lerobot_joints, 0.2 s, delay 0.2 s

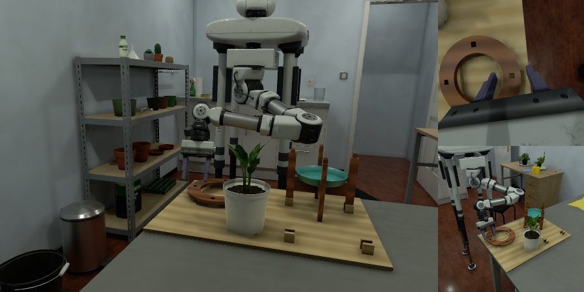R joints -54 73 98 139 -46 -97 91, 636 -86 65, 45 5 -89, 13 -99 1, 62. Torso joints 605. Camera 1553 271 390, -93 -28 -22, -29 96 2
{"j1.pos": -53.7, "j2.pos": 73.4, "j3.pos": 98.0, "j4.pos": 138.8, "j5.pos": -45.6, "j6.pos": -97.2, "j7.pos": 90.5, "grip.pos": 56, "t1.pos": 605.4}

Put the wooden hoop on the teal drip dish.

{"j1.pos": -54.5, "j2.pos": 72.4, "j3.pos": 102.0, "j4.pos": 136.8, "j5.pos": -42.0, "j6.pos": -94.2, "j7.pos": 91.1, "grip.pos": 56, "t1.pos": 605.4}
